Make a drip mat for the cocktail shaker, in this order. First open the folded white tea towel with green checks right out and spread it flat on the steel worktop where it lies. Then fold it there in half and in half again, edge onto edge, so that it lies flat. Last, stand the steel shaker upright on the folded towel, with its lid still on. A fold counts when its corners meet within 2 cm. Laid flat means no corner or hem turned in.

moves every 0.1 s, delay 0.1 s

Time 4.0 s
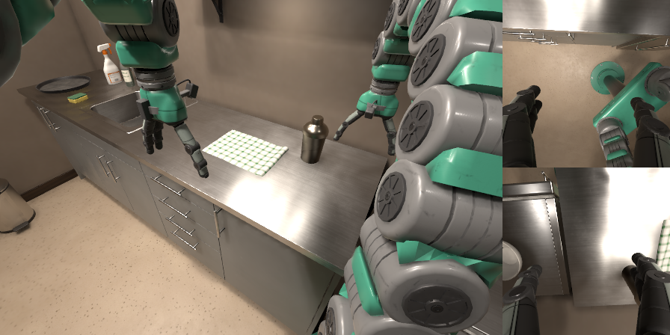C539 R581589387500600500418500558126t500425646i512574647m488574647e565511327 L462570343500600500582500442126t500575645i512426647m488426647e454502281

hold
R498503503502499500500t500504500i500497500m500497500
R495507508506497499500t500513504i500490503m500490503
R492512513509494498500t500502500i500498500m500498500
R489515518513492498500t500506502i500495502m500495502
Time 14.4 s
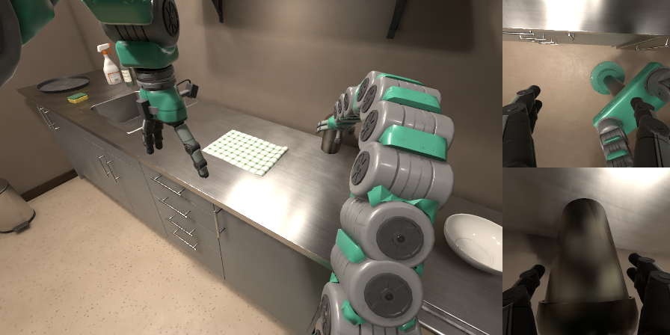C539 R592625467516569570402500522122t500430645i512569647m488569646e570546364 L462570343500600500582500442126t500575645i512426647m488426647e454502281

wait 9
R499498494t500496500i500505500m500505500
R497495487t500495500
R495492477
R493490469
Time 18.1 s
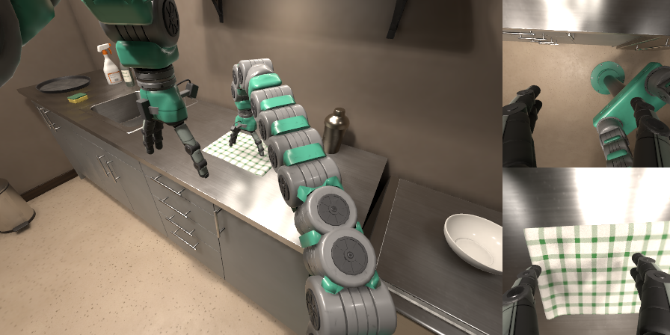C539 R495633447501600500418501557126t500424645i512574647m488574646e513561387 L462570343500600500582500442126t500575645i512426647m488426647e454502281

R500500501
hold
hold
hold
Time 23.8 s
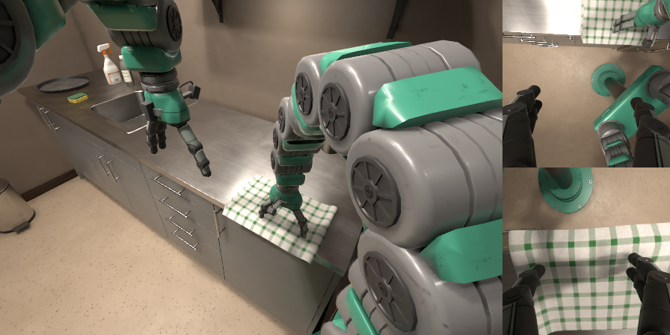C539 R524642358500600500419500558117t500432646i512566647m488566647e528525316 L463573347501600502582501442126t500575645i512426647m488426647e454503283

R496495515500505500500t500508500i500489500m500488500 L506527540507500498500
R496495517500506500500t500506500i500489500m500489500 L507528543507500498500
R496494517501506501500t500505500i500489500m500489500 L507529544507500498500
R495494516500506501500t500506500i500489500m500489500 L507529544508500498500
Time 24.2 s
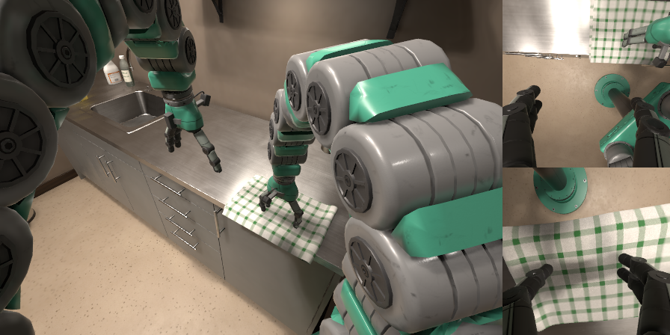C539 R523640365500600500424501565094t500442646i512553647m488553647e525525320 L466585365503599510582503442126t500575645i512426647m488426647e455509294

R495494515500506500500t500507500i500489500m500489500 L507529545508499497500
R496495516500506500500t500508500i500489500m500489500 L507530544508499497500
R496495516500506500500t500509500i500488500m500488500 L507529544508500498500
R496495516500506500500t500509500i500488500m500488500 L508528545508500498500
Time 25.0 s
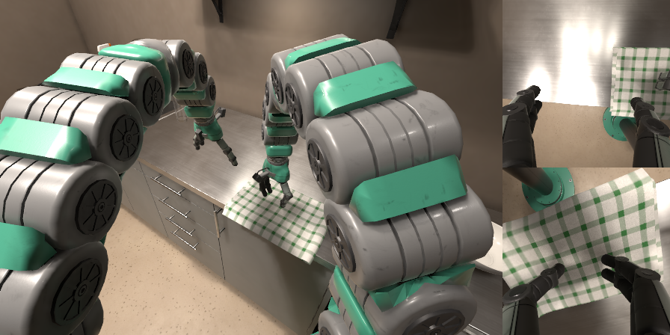C539 R519635379500600500438500578052t500461646i512530647m488530647e521525329 L472610405509595529583509444126t500575645i512426647m488426647e457528322

R497497528500504500500t500510498i500490498m500490498 L512533538506500498500
R498500535500502500500t500502500i500499500m500499500 L514536536
R499502539t500506499i500497499m500497499 L517535531503500499500
R499502541t500501500i500504500m500504500 L517535526
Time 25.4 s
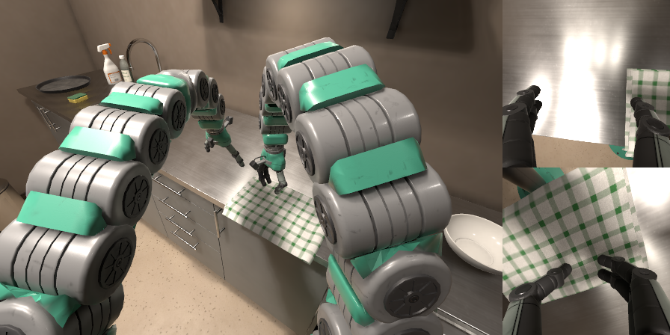C539 R518634392501600499442501581038t500470645i512525646m488525646e520528339 L477625421510593534583511445126t500575645i512426647m488426647e459541336

R499503532t500501500 L513526519
R500501520 L509517512
R500501509 L505506506
L502501502501500500500
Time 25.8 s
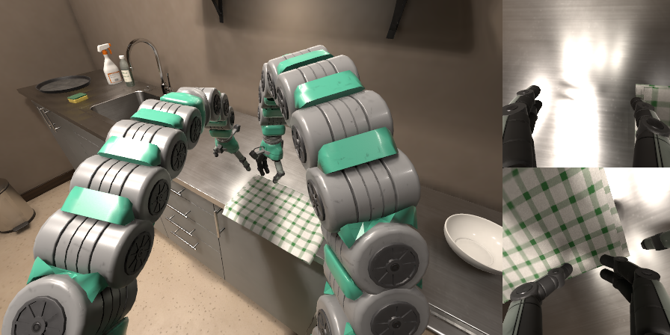C539 R518635405500600499442501581040t500471645i512528646m488528646e521533351 L482636429511593535583511445126t500575645i512426647m488426647e463553344

hold
hold
R497508501 L507506500
R494517501 L515513500
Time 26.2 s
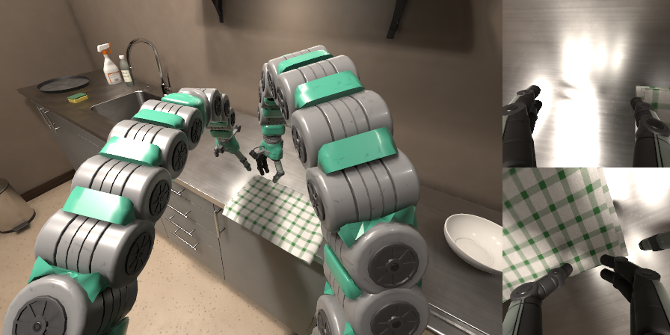C539 R517635405500600500442500581040t500471645i512528646m488528646e521533350 L483636429511593536583512445126t500575645i512426647m488426647e463553344

R494521501 L517517500
R495520501 L515517499
R497515501 L510513499
R499510500 L503509500
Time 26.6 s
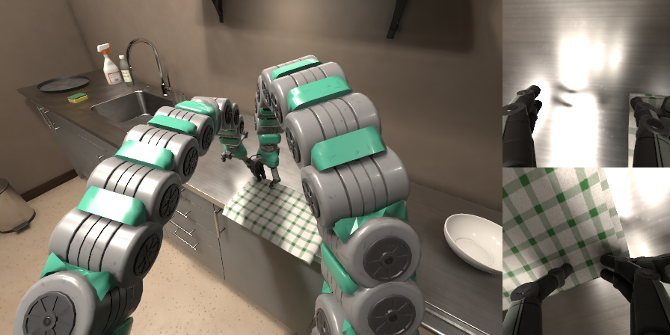C539 R515644405500600500442501581040t500471645i512528646m488528646e519537353 L490643429511593536583512445126t500575645i512426647m488426647e468557346

Re496503499
Rm500500501 L501504500
R500502499
Ri500501501
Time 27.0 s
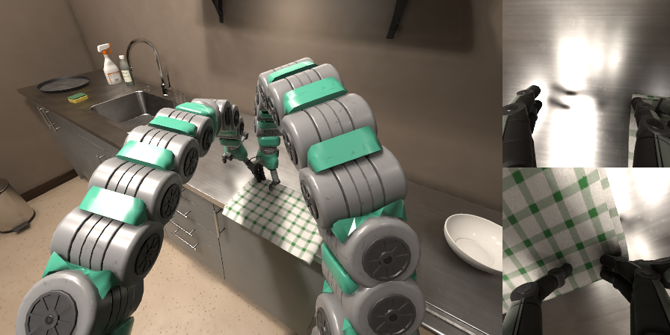C539 R515645406500600500442500581040t500471645i512528646m488527646e518538354 L490643429512593535583510445126t500576645i512426647m488426647e468557346

Rt500502500i500498501m500499501
R501502497t500505500i500496500m500496500
R502502496i500495500 Lt500499501
R503503496t500505500i500495500m500495500
R503502495t500505500i500495500 Lt500498501
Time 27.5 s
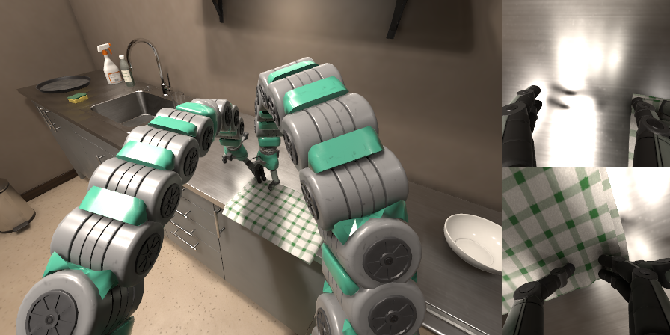C539 R515645405500600501442500581033t500475645i512525647m488525646e518538353 L490644429512593535583510445126t500577645i512426647m488426647e468558346

R504502495i500495500m500496500 Lt500497501
R504502495t500505500i500495500m500495500 Lt500496501
R504502495t500504500i500495500m500500501
R503502496t500504500i500495500 Lt500495502
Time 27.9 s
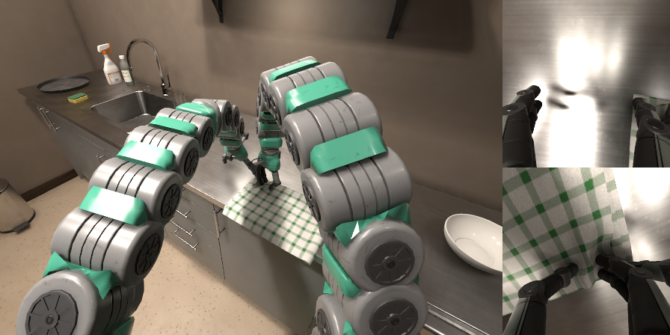C539 R516645403500600501442500581025t500481645i512520647m488524646e519537352 L490644429512593535583510445126t500577645i512426647m488426647e468558346

R503502496t500504500i500494500
R503503496499501500500t500504501i500494500m500499500 Lt500495502
R504503496t500504500i500494499 Lt500494502
R504502496t500505500i500493499
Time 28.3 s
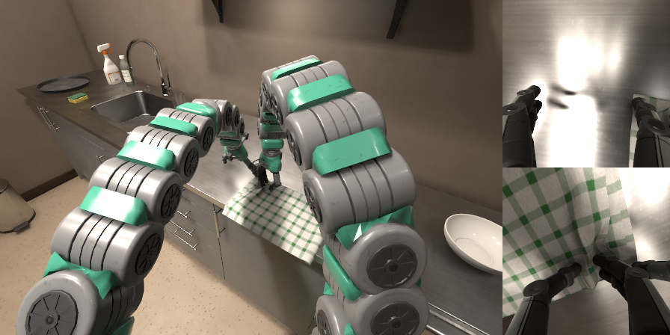C539 R517645402500600501442499582019t500486646i512517648m488526647e519537351 L490644429512593535583510445126t500577645i512426647m488426647e468558346

R503502496t500505500i500493499
R503503496t500505500i500493499
Rt500505500i500493499 Lt500494503
R502502498t500505500i500494500m500499500
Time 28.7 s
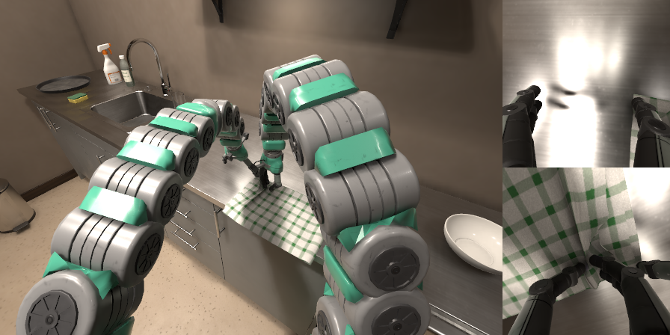C539 R518645400500600501442499582012t500491646i512512647m488527647e520536350 L490644429512593535583510445126t500576645i512426647m488426647e468558346

Rt500506500i500494500
R501501499t500506500i500497499
R501501500t500509495i500490496m500492498 Lt500494502
R501501500t500524485i500477489m500479494
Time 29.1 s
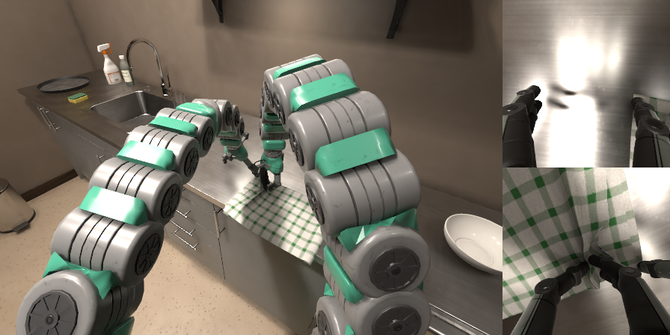C539 R518644400500600500442500582005t500496646i512510647m488526647e520536350 L490644429512593535583510445126t500576645i512426647m488426647e468558346

R501500500t500534472i500468481m500468487 Lt500493502
R501499500t500536470i500465479m500471487
Rm500477489
Rt500533472m500479490 Lt500495502
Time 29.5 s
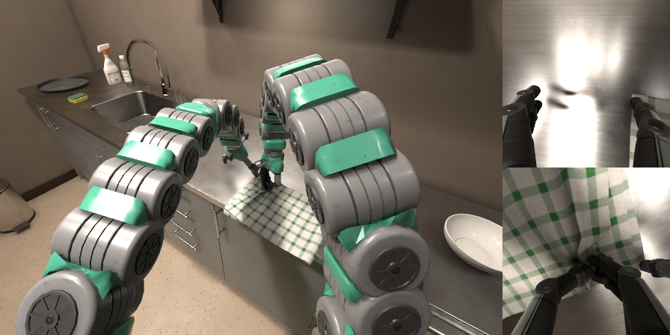C539 R518644400500600500442500582000t500500643i512509647m488513643e520536350 L490644429512593535583510445126t500574646i512426647m488426647e468558346

hold
Lt500496502
hold
Lt500495501i500503500m500503500
L500501500t500491500i500509500m500509500
R500498500 L500499500t500489500i500512500m500512500
R499493497 L499496501t500489500i500511500m500511500
R499488492 L498492502t500491500i500511500m500511500
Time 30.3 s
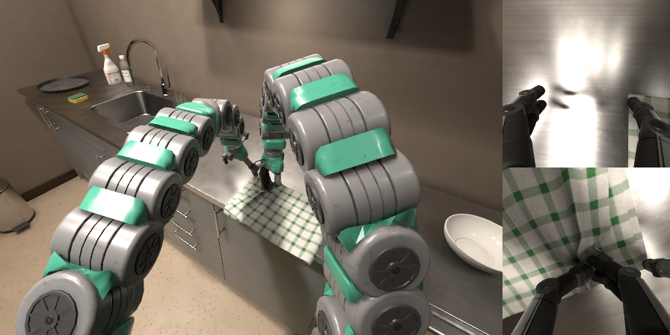C539 R518644400500600500442500582000t500500643i512509647m488513643e520536350 L490643429512593535583511445116t500568646i512434647m488434647e468557346

R498481485 L498488502t500493500i500511500m500511500
R497474478 L497486502t500494500i500511500m500511500
R498469473 L497486501t500494500i500511500m500511500
R499468469 L498488499499500501500t500493500i500511500m500511500
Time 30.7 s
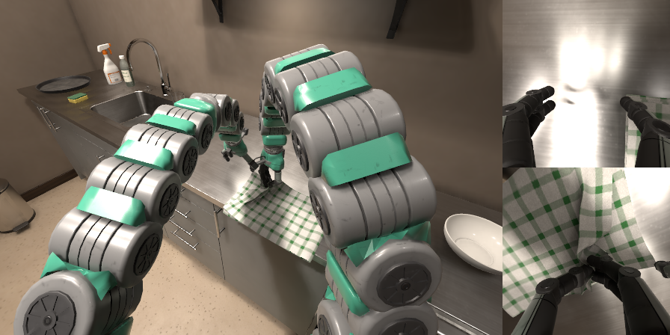C539 R517636394500600500442500582000t500501643i512509647m488513643e520530341 L489638430511593536583512445094t500558646i512448647m488448647e468555345

R504469466 L501491496497500501500t500492500i500511500m500511500
R509470462500500500500 L504494493495500501500t500491500i500511500m500512500
R512472458 L508496490494500502500t500491500i500505500m500505500
R514473456 L510497489494500502500t500491500i500505500m500505500
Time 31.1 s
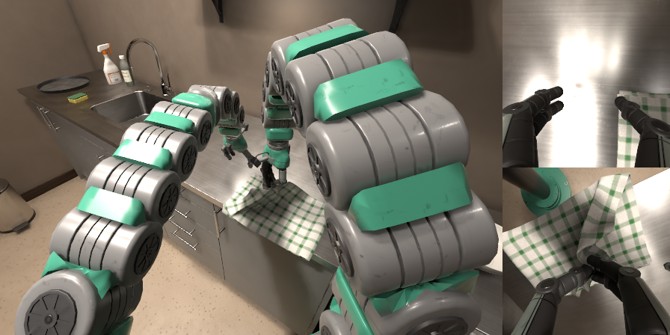C539 R519622379500600501442499582000t500501643i512509647m488513643e521520323 L489634428510594532583510445072t500550646i512460647m488461647e468554346

R515473456e507484452 L510499488493500502500t500491500i500504500m500504500
R516474456e507486451 L510498489493500502500t500491500i500504500
R517475456500500500500e509487451 L510497488493500502500t500496499i500505499m500505499
R518477456499499500500 L510499487493500502500t500482496i500516497m500515497
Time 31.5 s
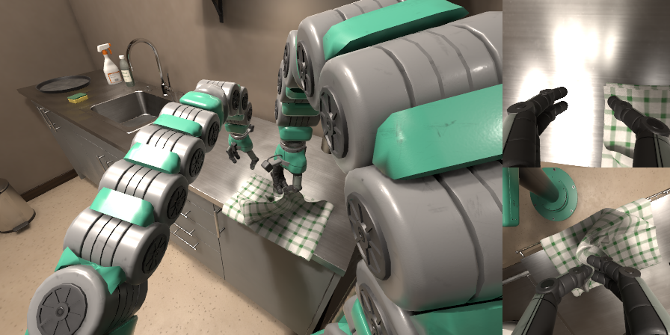C539 R526609357500600502442498582000t500501643i512509647m488513643e526511295 L494633422506597521582507444055t500538646i512466647m488466647e472556347

R521484456499498499500 L512500488494500502500t500498500i500501500m500501500
R524493458499496499500 L514500488495500501500t500500501i500497501m500497501
R529503459498495500500 L516502488496500501500
R532509460498494500500 L517502488497500501500t500502500
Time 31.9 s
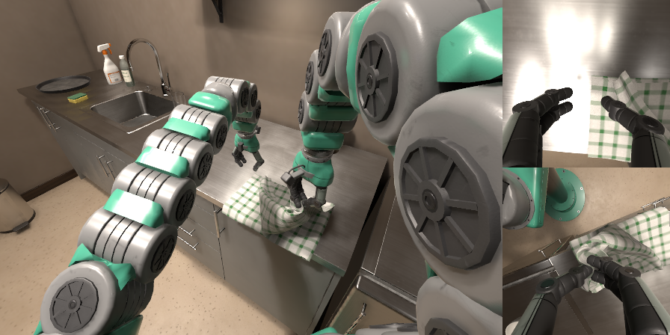C539 R534604340500600502440498580000t500501643i512509647m488513643e531510280 L499633417504599514582504443044t500532645i512471646m488471646e475557348

R533513461499493499500 L518502488497500500500
R534515462499492499500 L517502489497500500500
R537515469499493499500e517507479 L514502491
R540517476498494499500e521508487 L510500493499500500500
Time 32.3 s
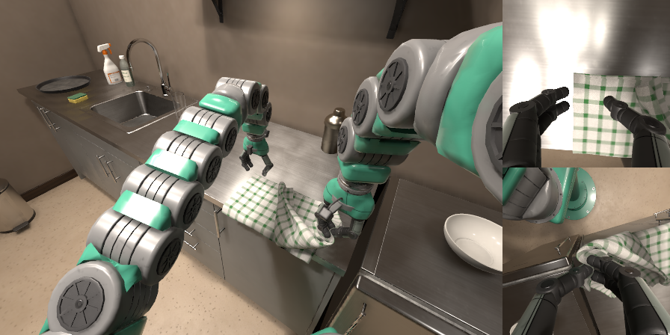C539 R549609323499600501432499573000t500501643i512509647m488513643e542512265 L506634411503600509582503443049t500534645i512468647m488468647e480558347

R542517487499494499500 L506500496499500500500
R542517497499495499500
R545519501500495499500
R548521501500495499500
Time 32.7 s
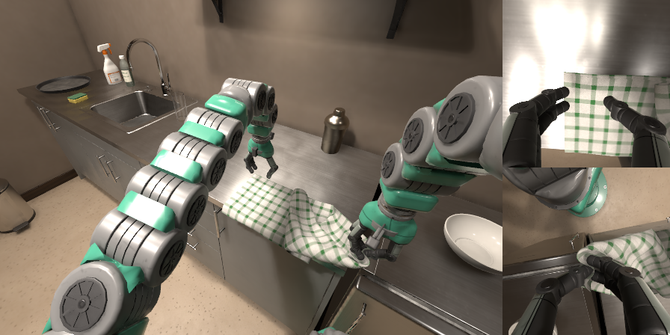C539 R567617316500600500426500567000t500501643i512509647m488513643e552515264 L510634409503600508582502443049t500534645i512468647m488468647e482558346

R549521501500495500500
R550521502500494499500
R548521504500494499500
R545520507500494499500
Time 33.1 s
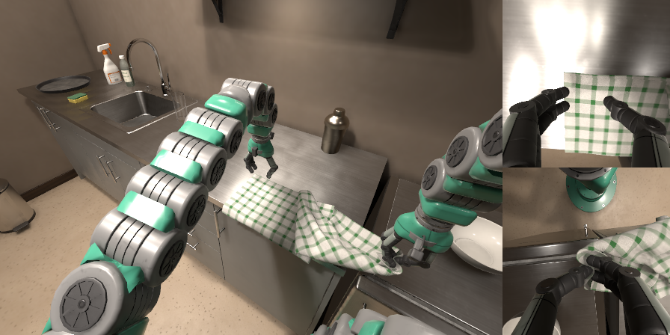C539 R588626317499600500420499561000t500501643i512509647m488513643e568519270 L509634409503600508582502443049t500534645i512468647m488468647e482558346

R540517514500494499500
R535514520500494498500
R531513524501493498500
R529513525501493499500
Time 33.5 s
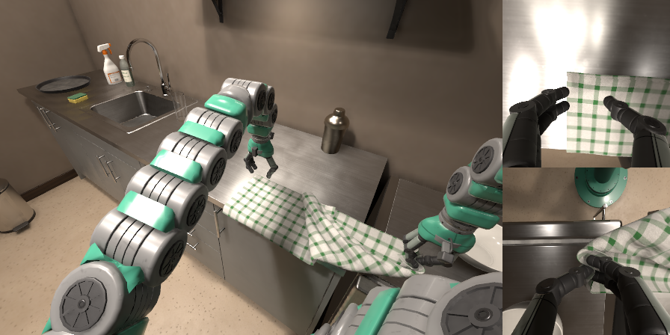C539 R607634323499600500415500552000t500501643i512508647m488513643e588524281 L509634409503600508582502443049t500534645i512468647m488468647e482558346

R527512525500494499500
R525511524500494499500
R519509519500495499500t500532473
R513506513501497499500
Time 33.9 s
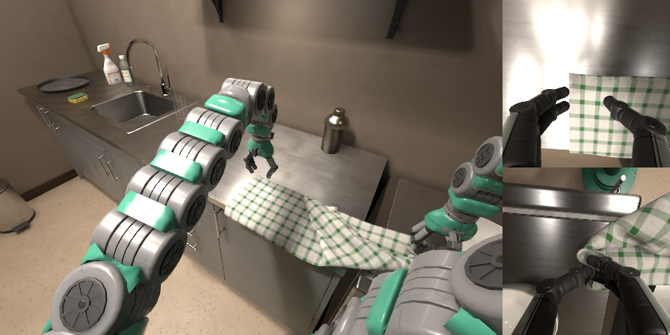C539 R618639332499600500411499545000t500501643i512508647m488513643e597528289 L509634409503600508582502443049t500534645i512468647m488468647e482558346

R507502507501498499500
R502501503
hold
hold
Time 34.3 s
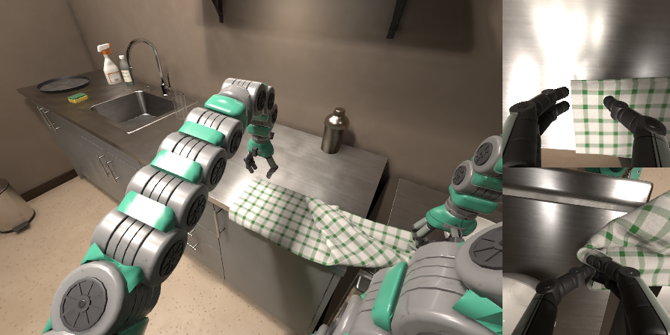C539 R621640336500600500409500542000t500501643i512508647m488513643e600530292 L509634409503600508582502443049t500534645i512468647m488468647e482558346

hold
hold
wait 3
L501510495495500498500
L502521490490500495500
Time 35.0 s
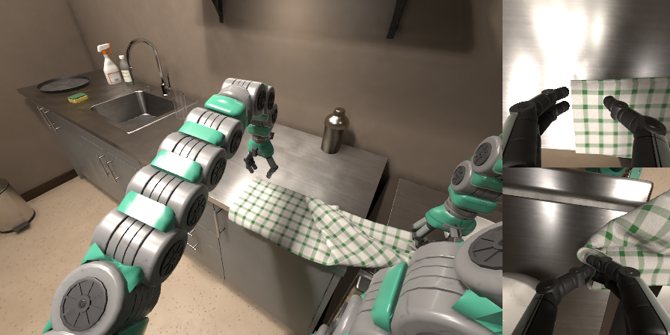C539 R621640336500600500409500542000t500501643i512508647m488513643e600530292 L510636408504600505582499443049t500534645i512468647m488468647e482559347

L502523491489501495500
R501500499 L501519493492501497500
R502500499 L498514498496500498500
R503500498 L495508503
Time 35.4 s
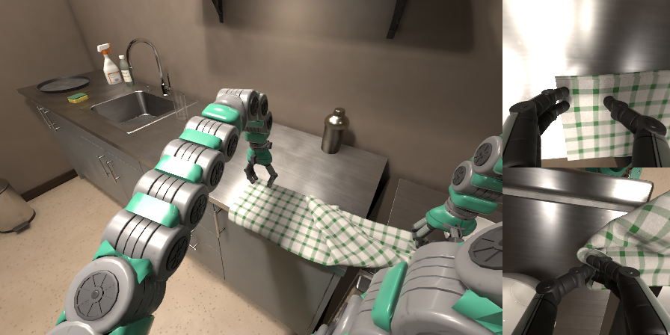C539 R622640336500600500409500542000t500501643i512508647m488513643e600530292 L510644405509599494582489443049t500534645i512468647m488468647e480565352

R504500497 L492504506
R506500496 L489503507i500497500m500497500
R507500496 L488503507499500500500i500495500m500495500
R506500496 L487502504i500493501m500493501
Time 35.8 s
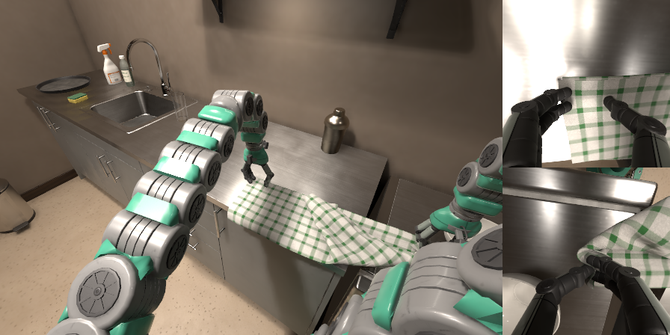C539 R624640335500600500409500542000t500501643i512508647m488513643e601530291 L507644408510599494582488444045t500534645i512472646m488472646e477567354

R504500497 L483502493i500492501m500492501
L479501480
L477502472i500494501m500494501
L476502468i500495502m500495502
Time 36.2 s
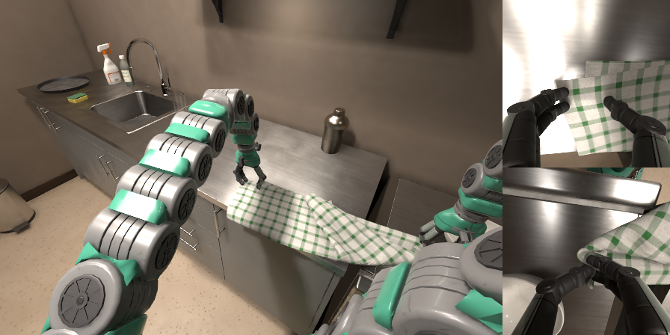C539 R625640334500600500409500542000t500501643i512508647m488513643e602531290 L499644403510599493582488444050t500534645i512467646m488467646e473562351

L476502467
L477502469
L480499472i500498501
L485495478i500500501
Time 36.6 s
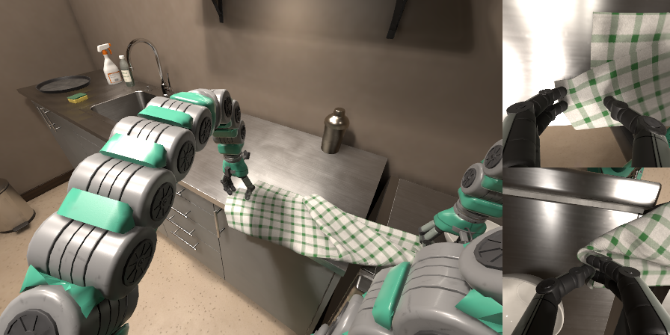C539 R625640334500600500409500542000t500501643i512508647m488513643e602530290 L489644390510599494582488443052t500534645i512464647m488465647e469549339

L498488492500500501500
L513484507501500502500i500503499m500502499
L529487518502500503500i500503499m500503499
L539492524502500505500m500503499
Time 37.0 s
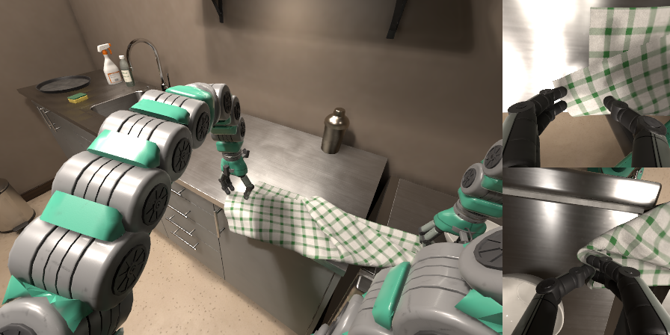C539 R625640334500600500409500542000t500501643i512508647m488513643e602530290 L491639388508600495582491443052t500534645i512465647m488465647e469545335

L544493527503500505500
L542497525503500504500i500501500
L530504518503500503500e524520513
L516512510e516513507
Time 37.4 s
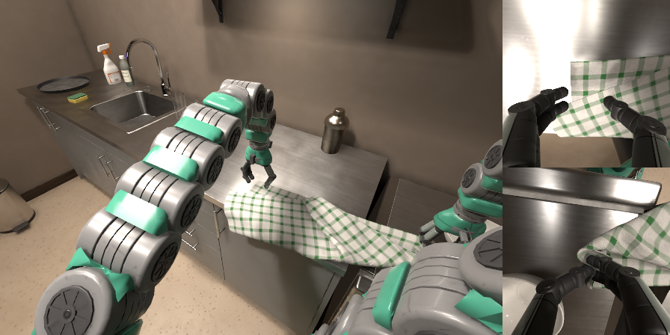C539 R625640334500600500409500542000t500501643i512508647m488513643e602530290 L509637399501600499582499443050t500534645i512466647m488466647e482555343

L506510504
R500500499 L501504502501500500500
L500500500
R500500500
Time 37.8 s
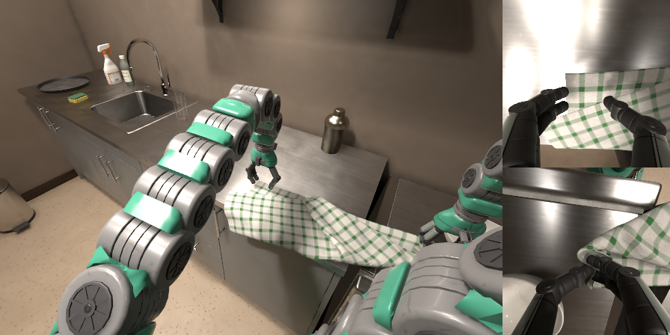C539 R625640333500600500409500542000t500501643i512508647m488513643e602530290 L511640401500600500582500443050t500534645i512467647m488466647e486558345

hold
R500500500 L501501501
L506505502500497500500
L510510502500493500500
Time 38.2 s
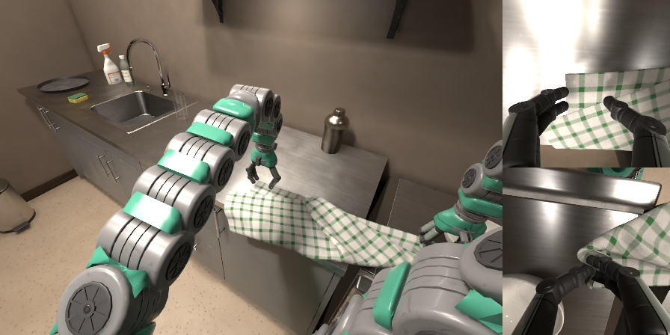C539 R625640333500600500409500542000t500501643i512508647m488513643e602530290 L512641401500600500583500445050t500534645i512467647m488466647e487559345

L511512502500493501500
L508511502501495501500
L505508501
L501505500
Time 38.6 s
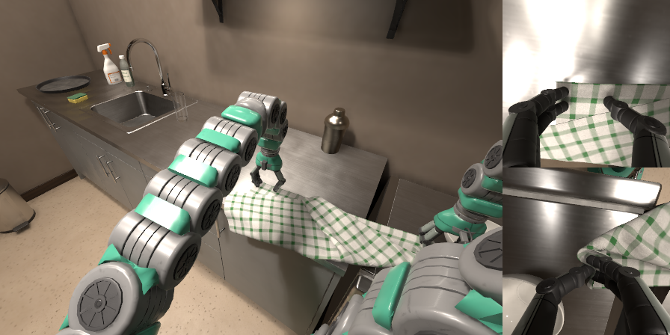C539 R625640333500600500409500542000t500501643i512508647m488513643e602530290 L516645402499600501587501451050t500534645i512467647m488466646e490563346

L500504500
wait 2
L502504499t500496500i500505500m500505500
L503503498
L503503498t500496500
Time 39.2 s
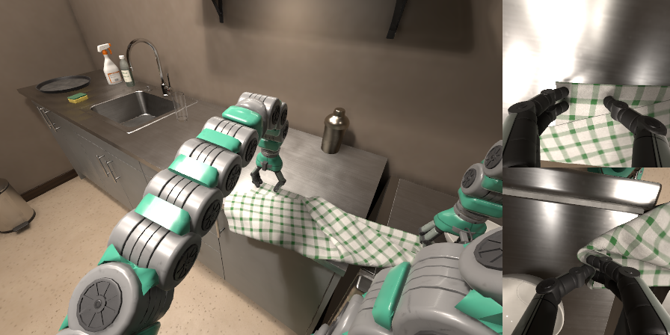C539 R625640334500600500409500542000t500501643i512508647m488513643e602530290 L516645402499600501587501451049t500533645i512467646m488467646e490563346

L503503498t500496500i500505500m500505500
L503503498t500496500i500505500
L503503498m500504500
L503503498t500496500i500505500m500504500
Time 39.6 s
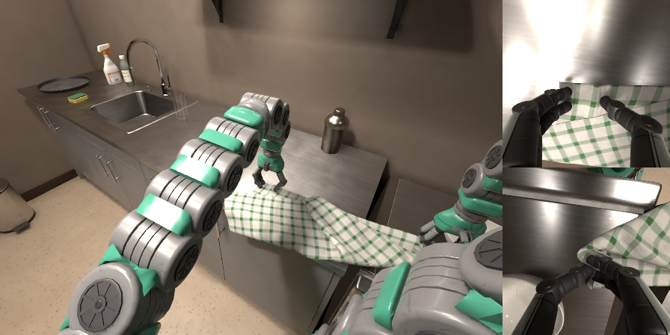C539 R625640333500600500409500542000t500501643i512508647m488513643e602530290 L517645402499600501587502451039t500528645i512472646m488472646e491563345

L503503497t500497501m500504501
L503503497t500497501i500504501m500504501
L503503498t500497501i500504501m500504501
L503503498t500496500i500504500m500505500
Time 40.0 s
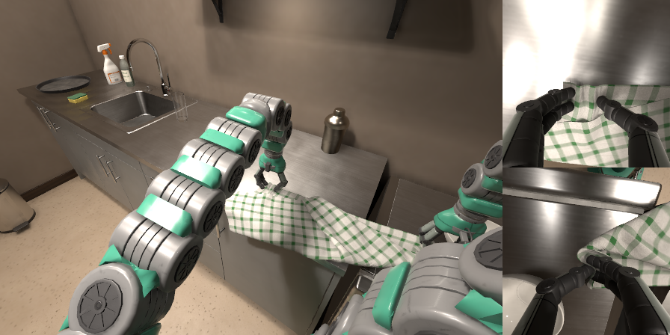C539 R625640333500600500409500542000t500501643i512508647m488513643e602530290 L518645401499600501587502451030t500523645i512477646m488475646e491562345

L503504498499500499500t500496500i500505500m500505500
L503504498t500496500i500505500m500505500
L503503497t500496500i500505500m500505500
L504503497i500504500m500504500
